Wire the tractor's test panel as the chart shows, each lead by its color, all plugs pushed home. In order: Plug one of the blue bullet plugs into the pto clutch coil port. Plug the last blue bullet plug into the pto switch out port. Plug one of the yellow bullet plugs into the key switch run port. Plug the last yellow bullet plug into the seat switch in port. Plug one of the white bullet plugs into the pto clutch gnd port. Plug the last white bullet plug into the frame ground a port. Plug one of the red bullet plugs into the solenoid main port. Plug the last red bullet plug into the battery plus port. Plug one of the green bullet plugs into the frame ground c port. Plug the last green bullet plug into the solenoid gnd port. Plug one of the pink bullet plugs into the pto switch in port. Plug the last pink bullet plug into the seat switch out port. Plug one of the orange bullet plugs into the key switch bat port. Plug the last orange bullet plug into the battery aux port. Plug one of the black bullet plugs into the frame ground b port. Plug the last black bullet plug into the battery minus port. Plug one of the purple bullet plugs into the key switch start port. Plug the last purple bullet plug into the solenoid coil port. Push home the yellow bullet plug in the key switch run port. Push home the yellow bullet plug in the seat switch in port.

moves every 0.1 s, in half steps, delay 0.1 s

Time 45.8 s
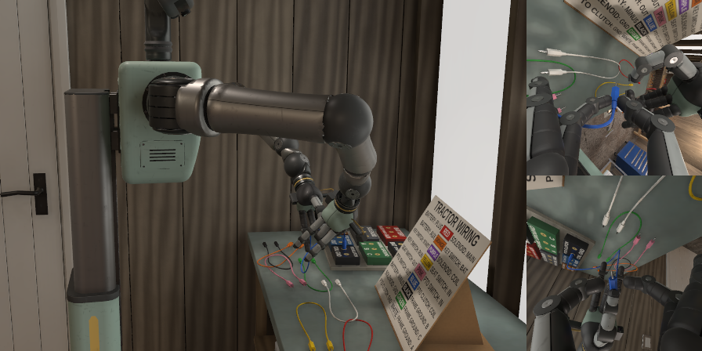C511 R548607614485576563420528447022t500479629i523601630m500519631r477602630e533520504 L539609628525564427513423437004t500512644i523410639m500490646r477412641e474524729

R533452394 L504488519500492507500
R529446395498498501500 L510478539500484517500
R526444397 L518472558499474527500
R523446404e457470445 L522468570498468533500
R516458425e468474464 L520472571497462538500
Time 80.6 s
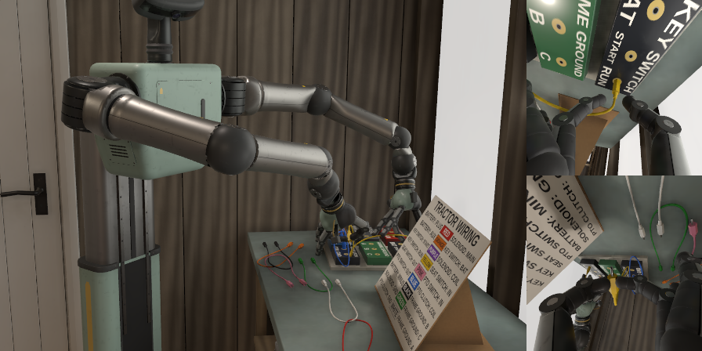C511 R557611619537577553407527525005t500486629i523586641m500509631r477586641e482538526 L609622673501593463596509526022t500520645i523398629m500481646r477401633e539523713

L472408498494530495500
L461434479490546490500
L456458465488556486500
L457474459487558485500
L459482458486560483500
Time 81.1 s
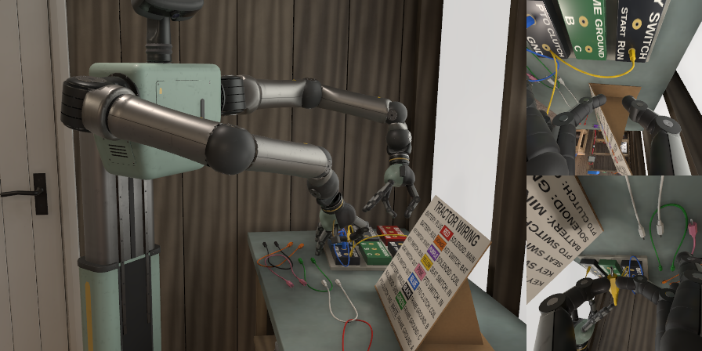C511 R557611619537577553407527525005t500486629i523586641m500509631r477586641e482538526 L600606668494590456599499484021t500520645i523397629m500481646r477402633e534519719

L459486458484560480500
L460488460481560479500
L460488464481558479500
L462488463480558478500
L464488462478556476500
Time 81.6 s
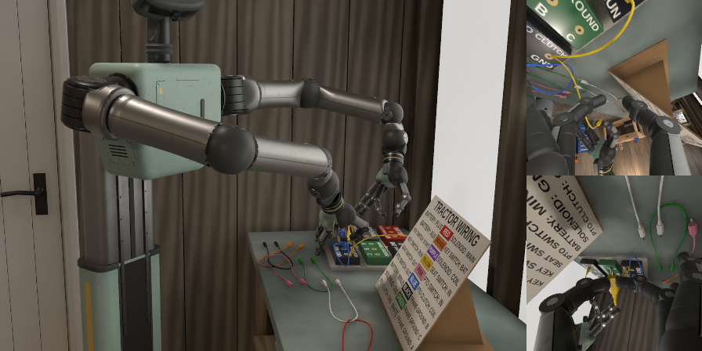C511 R557611619537577553407527525005t500486629i523586641m500509631r477586641e482538526 L590603657484583447573474437021t500520645i523397629m500481646r477402633e533520720

L464488462477556474500
L462488463476554473500e501494502
L461488461473554472500
L461488461473554472500
L460490460473552472500
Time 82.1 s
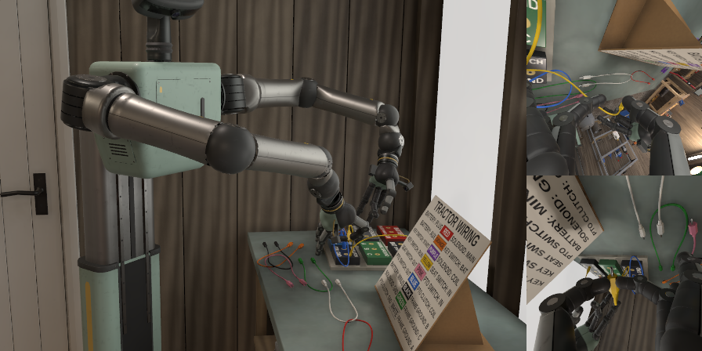C511 R557611619537577553407527525005t500486629i523586641m500509631r477586641e482537526 L580600647474575439524444421021t500520645i523397629m500481646r477402633e532519721

L460488457472550471500
L456490458471548469500
L449494458469544470500
L440504459472540473500
L435514462476534476500
